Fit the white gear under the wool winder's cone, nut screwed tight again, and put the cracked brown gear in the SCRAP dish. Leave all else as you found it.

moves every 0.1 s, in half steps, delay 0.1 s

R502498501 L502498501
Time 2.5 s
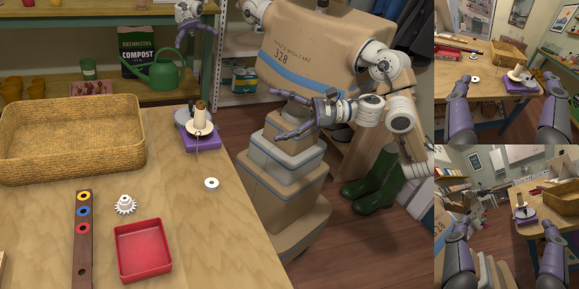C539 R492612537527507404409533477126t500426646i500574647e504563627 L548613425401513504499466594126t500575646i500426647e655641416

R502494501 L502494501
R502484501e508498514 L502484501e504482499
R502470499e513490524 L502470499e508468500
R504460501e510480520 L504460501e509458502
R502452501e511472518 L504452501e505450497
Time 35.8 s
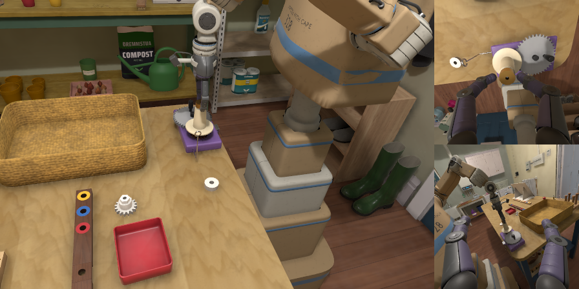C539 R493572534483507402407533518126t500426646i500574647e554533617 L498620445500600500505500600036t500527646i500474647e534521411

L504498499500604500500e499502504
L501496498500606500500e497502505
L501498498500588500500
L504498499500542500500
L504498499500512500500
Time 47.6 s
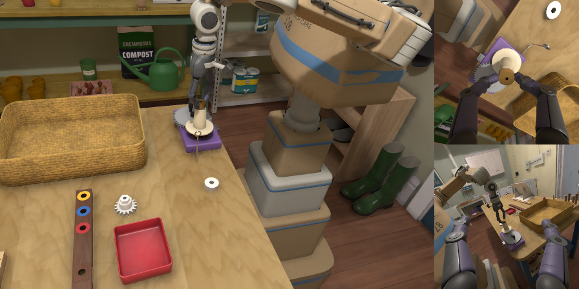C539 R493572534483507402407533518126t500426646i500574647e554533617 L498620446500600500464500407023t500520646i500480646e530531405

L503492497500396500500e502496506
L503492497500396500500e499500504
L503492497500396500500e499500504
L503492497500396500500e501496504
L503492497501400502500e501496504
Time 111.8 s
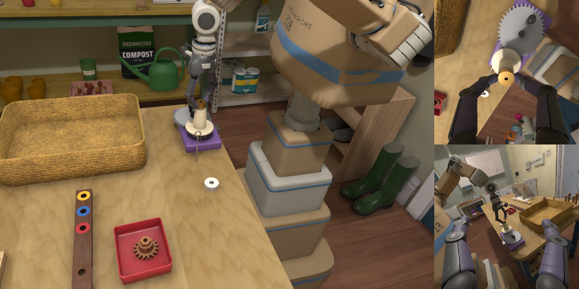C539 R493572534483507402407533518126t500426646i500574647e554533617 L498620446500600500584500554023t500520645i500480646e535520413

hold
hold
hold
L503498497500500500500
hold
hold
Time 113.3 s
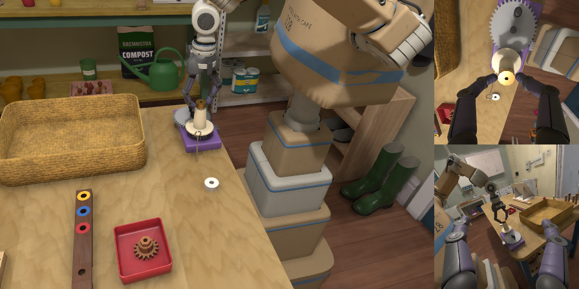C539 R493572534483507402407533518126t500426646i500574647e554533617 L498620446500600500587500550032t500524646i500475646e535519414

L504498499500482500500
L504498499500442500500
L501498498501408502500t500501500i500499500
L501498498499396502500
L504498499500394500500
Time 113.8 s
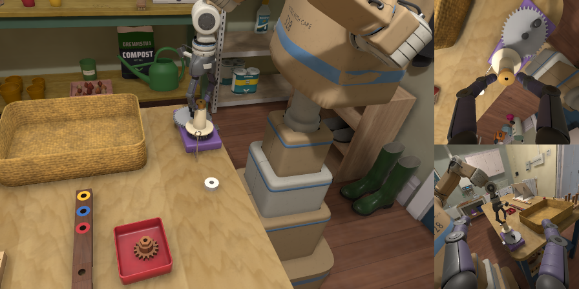C539 R493572534483507402407533518126t500426646i500574647e554533617 L498621446500600500534500594035t500526646i500474646e534522411

L504498499500396500500
L503498497498394501500
L503498497498392501500
L502498499501394502500
L502498499501396502500
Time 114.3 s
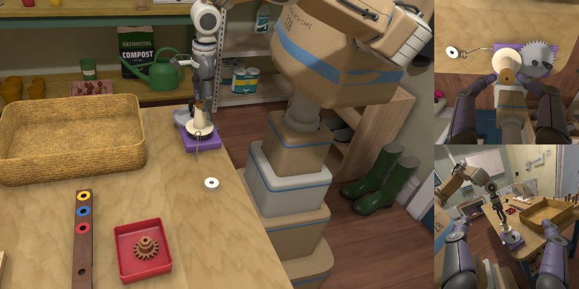C539 R493572534483507402407533518126t500426646i500574647e554533617 L498621446500600500447500585036t500527646i500474646e531528407

L504496499500394500500
L503496497500392500500
L503498497498396501500e497508503
L504498499498396501500e500498508
L502498499500396500500e500498508
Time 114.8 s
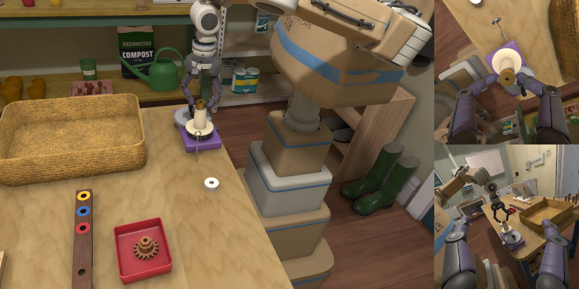C539 R493572534483507402407533518126t500426646i500574647e554533617 L498620445500600499400500500036t500527646i500474646e530532406

L502498499500396500500e499502504
L503496497500396500500e499500504
L503498497500394500500
L504498499501394502500e499502504
L504498499501394502500e502494506
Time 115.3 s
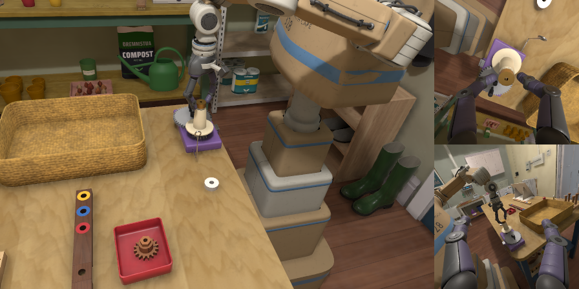C539 R493572534483507402407533518126t500426646i500574647e554533617 L498621445500600500446500416036t500527646i500474646e530532405

L503496497500394500500e500500506
L503496497500392500500e500500506
L504498499500394500500
L504498499500394500500e499502504
L501498498500394500500e500498506
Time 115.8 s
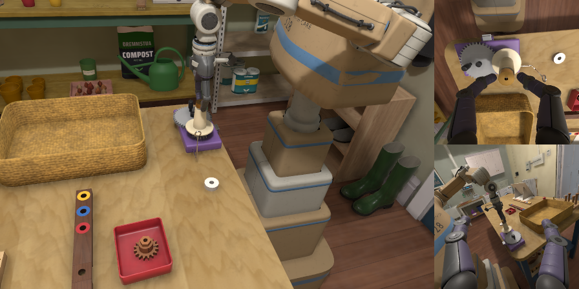C539 R493572534483507402407533518126t500426646i500574647e554533617 L498620445500600500543500410036t500527646i500474646e530532405

L501496498500396500500e499500504
L504498499501410502500
L504498499501452502500
L503498497500486500500
hold
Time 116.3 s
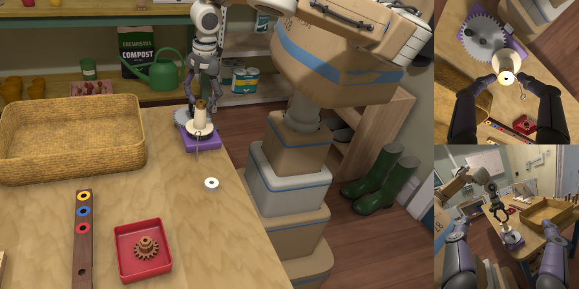C539 R493572534483507402407533518126t500426646i500574647e554533617 L498620445500600500587500451036t500527646i500474646e530533405

hold
Lt500496500i500504500
hold
Lt500496500i500504500
Lt500496500i500504500
Lt500496500i500504500
Lt500496500i500499500
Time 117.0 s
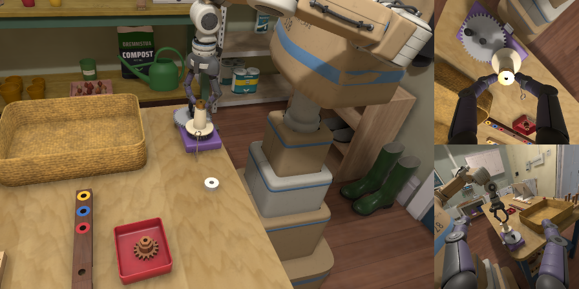C539 R493572534483507402407533518126t500426646i500574647e554533617 L498620445500600500587500451026t500521646i500477647e530533405

Lt500497499i500505498
Lt500493497i500513496
Lt500488495i500521492
Li500520493
L504496499500516500500t500488496
L504496499500558500500e505484511
L504498499500594500500
L504496499500604500500
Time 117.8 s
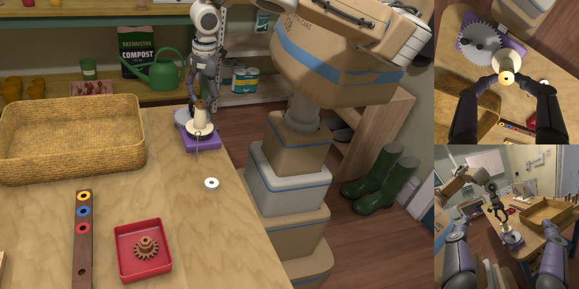C539 R493572534483507402407533518126t500426646i500574647e554533617 L498620445500600499553499415023t500520646i500480646e531530406

L503496497500606500500
L503498497500608500500e508478514
L504496499500604500500
L504496499500606500500
L503498497501608498500
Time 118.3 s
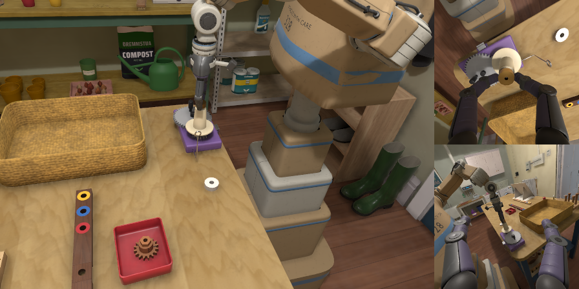C539 R493572534483507402407533518126t500426646i500574647e554533617 L498620446500600499465499406023t500520646i500480646e533525409

L503498497501608498500e510478520
L503496497500608500500e507484517
L505498497501606502500
L505498497500608500500e499502502
L503496497500604500500e496508499
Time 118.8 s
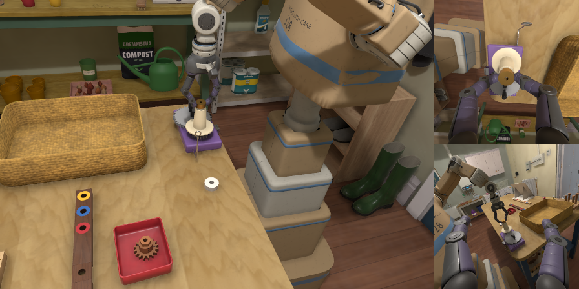C539 R493572534483507402407533518126t500426646i500574647e554533617 L498620446500600499402500482023t500520646i500480646e534521412

L503498497500604500500
L503498497500608500500e500502506
L503498497500610500500e496508501
L503498497500606500500
L503498497500608500500e499502504
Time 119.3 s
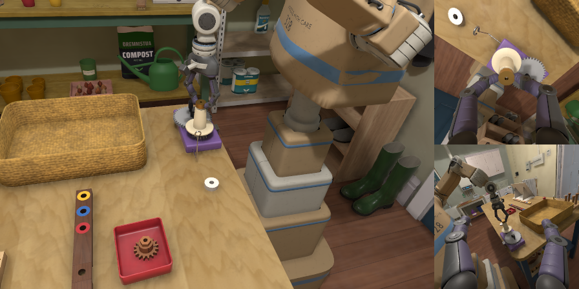C539 R493572534483507402407533518126t500426646i500574647e554533617 L498621446500600500433500574023t500520646i500480646e534521412

L503498497500606500500e496508499
L501498498499606498500
L501498498499606498500e500502506
L501498498502606499500e496508499
L501498498502606499500e498502501
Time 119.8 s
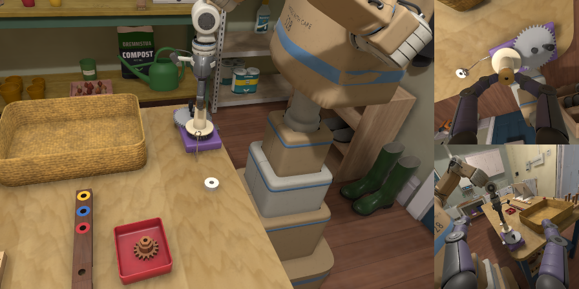C539 R494572534483507402407533518126t500426646i500574647e554533617 L498621446500600500527500596023t500520646i500480646e534522411

L501498498500608500500e500500506
L502498499500606500500
L502498499500590500500
L504498499501548502500
hold
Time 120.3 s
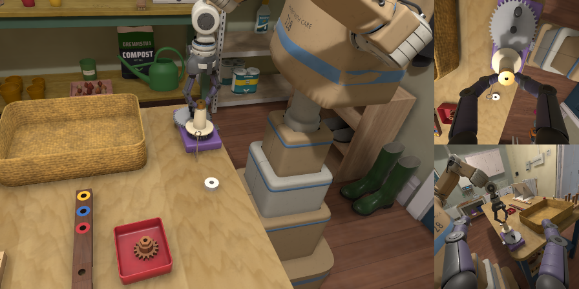C539 R493572534483507402407533518126t500426646i500574647e554533617 L498621446500600499590501544023t500520646i500480646e535520413

hold
Lt500489496i500515495
Lt500495498i500506498
Lt500501500i500499500
Lt500503500i500498500
L501498498t500505500i500496500
hold
Lt500503500
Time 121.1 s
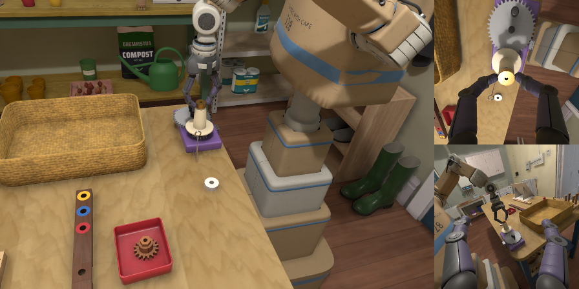C539 R493572534483507402407533518126t500426646i500574647e554533617 L498621446500600499589501545031t500524646i500477646e535520413

hold
L504496499500498500500i500499500
L504496499500464500500
L502498499500422500500
L501498498500400500500
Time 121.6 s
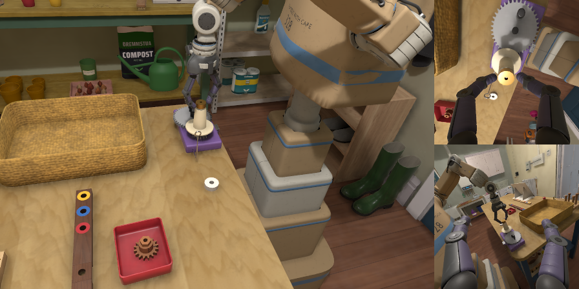C539 R493572534483507402407533518126t500426646i500574647e554533617 L498621446500600499573500569035t500526646i500474646e534521412

L503498497500394500500
L504498499500394500500
L502498499501398502500
L504498499498396501500
L504496499498392501500
